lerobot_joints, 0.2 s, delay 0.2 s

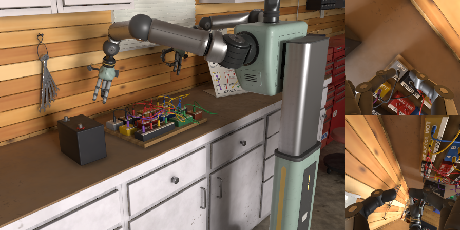R joints 105 34 -104 90 -34 10 -28, 699 -1 291, 39 64 -66, -89 10 -44, 20, tips 0 -19 129, 23 102 129, 0 18 130, -23 103 129. L joints 113 43 -123 72 -66 10 -108, 698 407 205, 28 7 -96, 65 -74 14, 24, tips 0 22 145, 23 -102 129, 0 -20 146, -23 -98 133. Torso joints 831. Base. Camera -688 1306 658, 67 -66 -33, -71 -71 -2
{"right_j1.pos": 104.9, "right_j2.pos": 33.8, "right_j3.pos": -104.3, "right_j4.pos": 90.0, "right_j5.pos": -33.8, "right_j6.pos": 10.4, "right_j7.pos": -28.3, "right_grip.pos": 16, "right_thumb_x.pos": 0.0, "right_thumb_y.pos": -19.5, "right_thumb_z.pos": 129.2, "right_index_x.pos": 23.0, "right_index_y.pos": 102.4, "right_index_z.pos": 129.1, "right_middle_x.pos": 0.0, "right_middle_y.pos": 18.1, "right_middle_z.pos": 130.4, "right_ring_x.pos": -23.0, "right_ring_y.pos": 102.6, "right_ring_z.pos": 128.8, "left_j1.pos": 113.2, "left_j2.pos": 42.7, "left_j3.pos": -122.8, "left_j4.pos": 71.6, "left_j5.pos": -66.3, "left_j6.pos": 9.9, "left_j7.pos": -108.0, "left_grip.pos": 19, "left_thumb_x.pos": 0.0, "left_thumb_y.pos": 22.0, "left_thumb_z.pos": 145.1, "left_index_x.pos": 23.0, "left_index_y.pos": -102.4, "left_index_z.pos": 129.2, "left_middle_x.pos": 0.0, "left_middle_y.pos": -19.9, "left_middle_z.pos": 146.5, "left_ring_x.pos": -23.0, "left_ring_y.pos": -98.4, "left_ring_z.pos": 132.9, "t1.pos": 831.2, "forward.pos": 0.0, "left.pos": 0.0, "turn_left.pos": 0.0}

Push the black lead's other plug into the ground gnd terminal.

{"right_j1.pos": 107.6, "right_j2.pos": 49.1, "right_j3.pos": -104.7, "right_j4.pos": 109.6, "right_j5.pos": -35.4, "right_j6.pos": 6.0, "right_j7.pos": -27.1, "right_grip.pos": 16, "right_thumb_x.pos": 0.0, "right_thumb_y.pos": -19.3, "right_thumb_z.pos": 129.3, "right_index_x.pos": 23.0, "right_index_y.pos": 102.0, "right_index_z.pos": 129.5, "right_middle_x.pos": 0.0, "right_middle_y.pos": 18.2, "right_middle_z.pos": 130.5, "right_ring_x.pos": -23.0, "right_ring_y.pos": 102.7, "right_ring_z.pos": 128.8, "left_j1.pos": 122.7, "left_j2.pos": 59.2, "left_j3.pos": -121.5, "left_j4.pos": 98.8, "left_j5.pos": -69.5, "left_j6.pos": -0.7, "left_j7.pos": -100.1, "left_grip.pos": 20, "left_thumb_x.pos": 0.0, "left_thumb_y.pos": 21.9, "left_thumb_z.pos": 145.2, "left_index_x.pos": 23.0, "left_index_y.pos": -102.2, "left_index_z.pos": 129.4, "left_middle_x.pos": 0.0, "left_middle_y.pos": -20.9, "left_middle_z.pos": 146.5, "left_ring_x.pos": -23.0, "left_ring_y.pos": -102.8, "left_ring_z.pos": 128.7, "t1.pos": 832.7, "forward.pos": 0.0, "left.pos": 0.1, "turn_left.pos": 0.0}
